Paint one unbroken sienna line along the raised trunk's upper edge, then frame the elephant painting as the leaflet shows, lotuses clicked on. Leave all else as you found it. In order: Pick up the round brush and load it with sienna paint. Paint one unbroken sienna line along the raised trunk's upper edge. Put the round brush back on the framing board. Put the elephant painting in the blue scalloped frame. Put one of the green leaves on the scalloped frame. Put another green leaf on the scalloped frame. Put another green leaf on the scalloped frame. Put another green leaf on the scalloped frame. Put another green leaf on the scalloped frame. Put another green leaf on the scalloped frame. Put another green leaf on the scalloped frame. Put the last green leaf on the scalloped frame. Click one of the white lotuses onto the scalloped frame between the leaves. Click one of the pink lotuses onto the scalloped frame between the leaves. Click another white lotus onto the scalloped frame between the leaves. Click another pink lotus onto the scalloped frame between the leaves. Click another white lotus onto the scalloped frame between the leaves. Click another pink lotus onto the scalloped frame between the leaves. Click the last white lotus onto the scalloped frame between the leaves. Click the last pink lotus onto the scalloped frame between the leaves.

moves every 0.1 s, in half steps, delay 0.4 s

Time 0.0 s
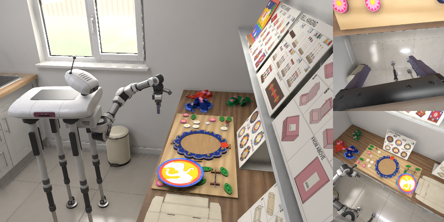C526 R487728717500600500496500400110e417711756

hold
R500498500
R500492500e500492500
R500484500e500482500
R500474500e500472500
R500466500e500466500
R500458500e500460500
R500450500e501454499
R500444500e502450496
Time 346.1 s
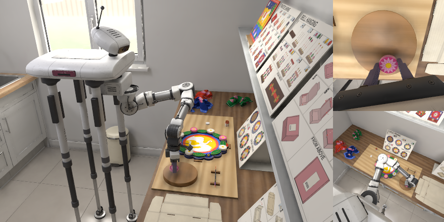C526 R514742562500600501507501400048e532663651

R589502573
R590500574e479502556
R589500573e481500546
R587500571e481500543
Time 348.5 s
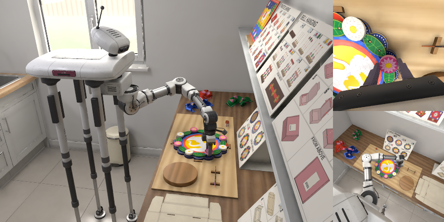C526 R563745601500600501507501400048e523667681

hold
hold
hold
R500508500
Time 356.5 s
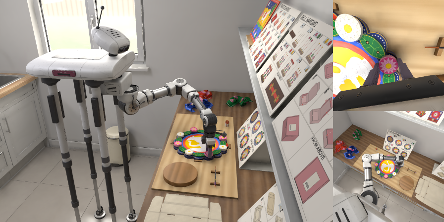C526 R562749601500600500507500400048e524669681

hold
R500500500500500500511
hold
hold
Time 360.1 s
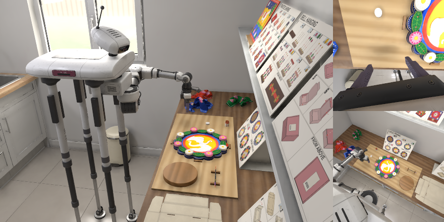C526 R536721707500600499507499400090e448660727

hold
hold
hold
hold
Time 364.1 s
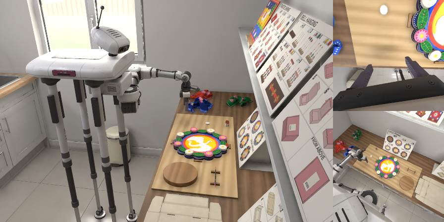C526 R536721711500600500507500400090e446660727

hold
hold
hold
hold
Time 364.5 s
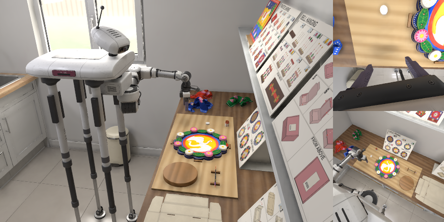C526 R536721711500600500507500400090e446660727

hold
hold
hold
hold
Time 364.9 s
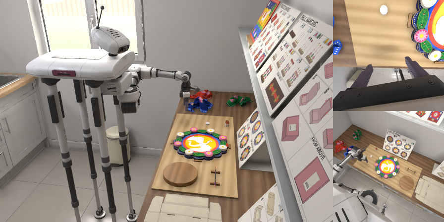C526 R536721711500600500507500400090e446660727

hold
hold
hold
hold
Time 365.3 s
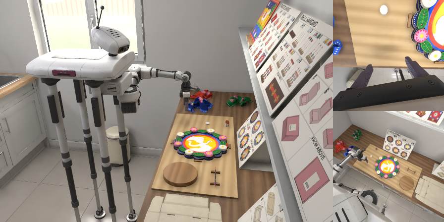C526 R536721711500600500507500400090e446660727

hold
hold
hold
hold
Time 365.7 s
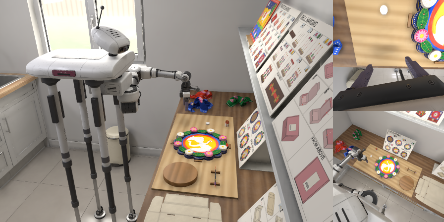C526 R536721711500600500507500400090e446660727

hold
hold
hold
hold
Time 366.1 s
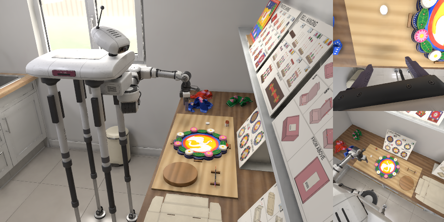C526 R536721711500600500507500400090e446660727

hold
hold
hold
hold
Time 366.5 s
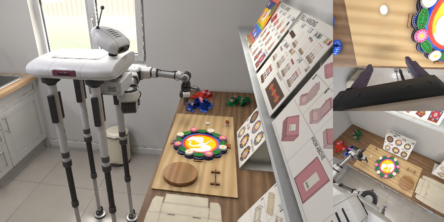C526 R536721711500600500507500400090e446660727

hold
hold
hold
hold
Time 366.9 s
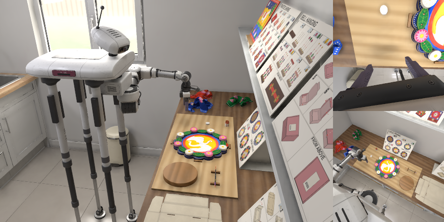C526 R536721711500600500507500400090e446660727

hold
hold
hold
hold
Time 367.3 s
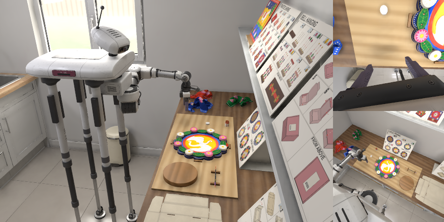C526 R536721711500600500507500400090e446660727

hold
hold
hold
hold
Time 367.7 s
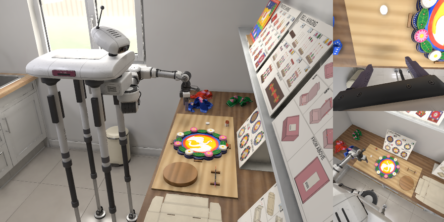C526 R536721711500600500507500400090e446660727

hold
hold
hold
hold
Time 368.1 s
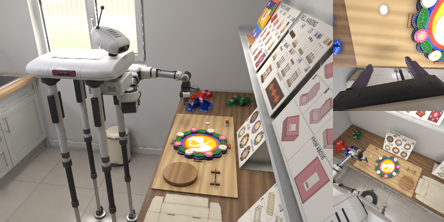C526 R536721711500600500507500400090e446660727

hold
hold
hold
hold
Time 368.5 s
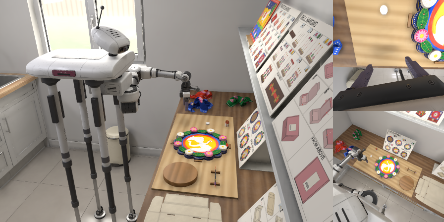C526 R536721711500600500507500400090e446660727

hold
hold
hold
hold
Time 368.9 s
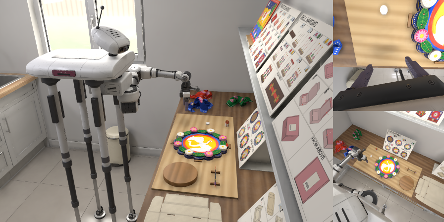C526 R536721711500600500507500400090e446660727

hold
hold
hold
hold
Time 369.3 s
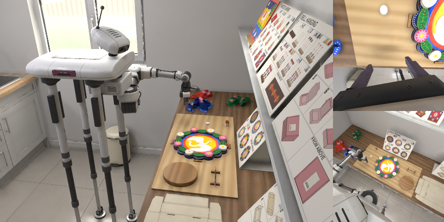C526 R536721711500600500507500400090e446660727

hold
hold
hold
hold
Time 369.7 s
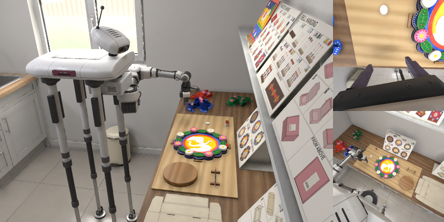C526 R536721711500600500507500400090e446660727

hold
hold
hold
hold
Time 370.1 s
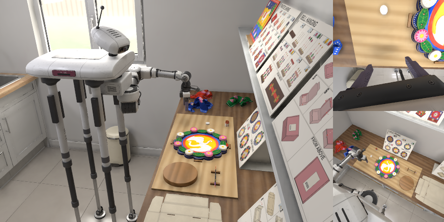C526 R536721711500600500507500400090e446660727

hold
hold
hold
hold
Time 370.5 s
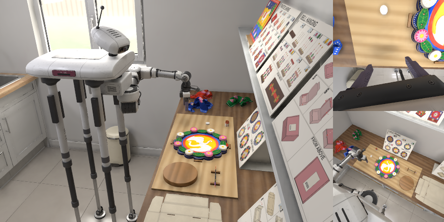C526 R536721711500600500507500400090e446660727

hold
hold
hold
hold
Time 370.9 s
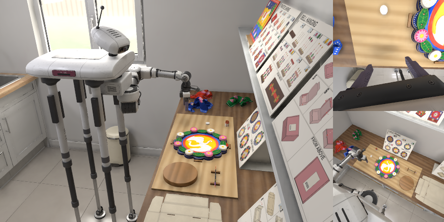C526 R536721711500600500507500400090e446660727

hold
hold
hold
hold
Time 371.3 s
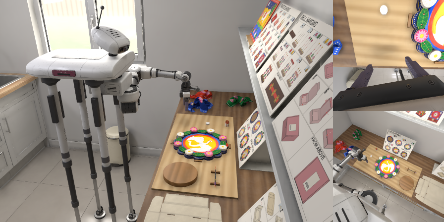C526 R536721711500600500507500400090e446660727

hold
hold
hold
hold
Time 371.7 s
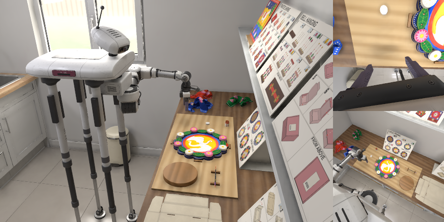C526 R536721711500600500507500400090e446660727

hold
hold
hold
hold
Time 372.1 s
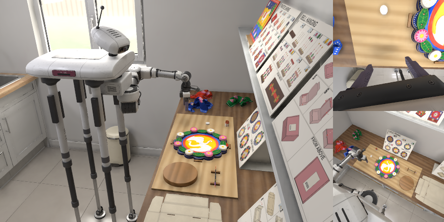C526 R536721711500600500507500400090e446660727

hold
hold
hold
hold
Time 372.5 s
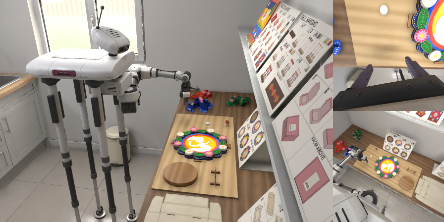C526 R536721711500600500507500400090e446660727

hold
hold
hold
hold
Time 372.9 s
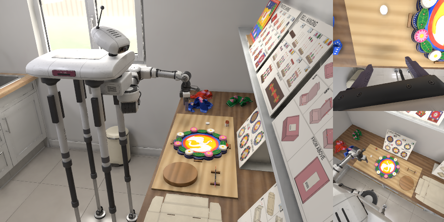C526 R536721711500600500507500400090e446660727

hold
hold
hold
hold
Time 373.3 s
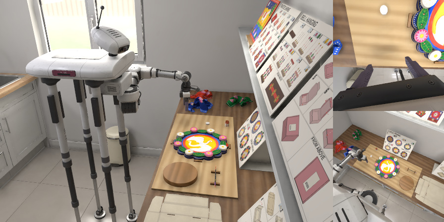C526 R536721711500600500507500400090e446660727

hold
hold
hold
hold
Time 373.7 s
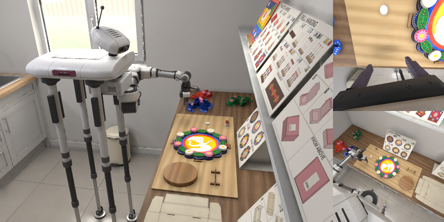C526 R536721711500600500507500400090e446660727

hold
hold
hold
hold
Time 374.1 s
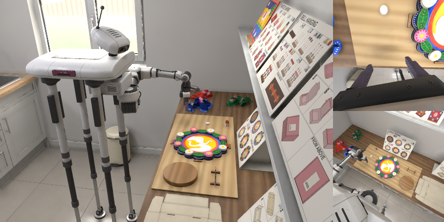C526 R536721711500600500507500400090e446660727

hold
hold
hold
hold
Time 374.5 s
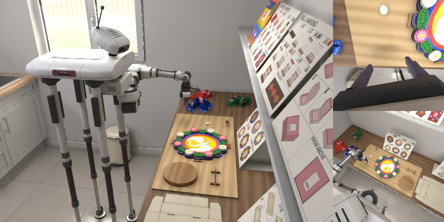C526 R536721711500600500507500400090e446660727

hold
hold
hold
hold
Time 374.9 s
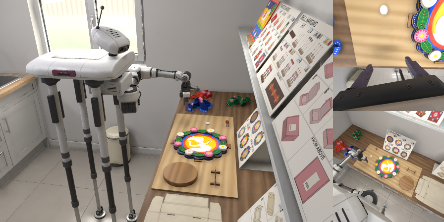C526 R536721711500600500507500400090e446660727

hold
hold
hold
hold
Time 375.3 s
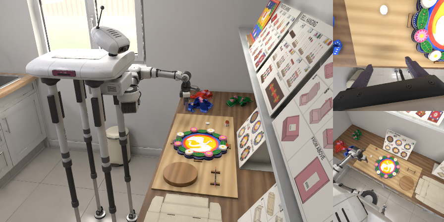C526 R536721711500600500507500400090e446660727

hold
hold
hold
hold
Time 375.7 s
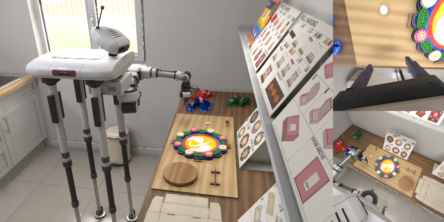C526 R536721711500600500507500400090e446660727

hold
hold
hold
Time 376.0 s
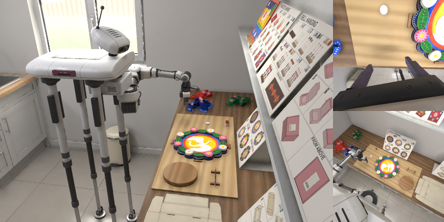C526 R536721711500600500507500400090e446660727

hold
hold
hold
hold
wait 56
done
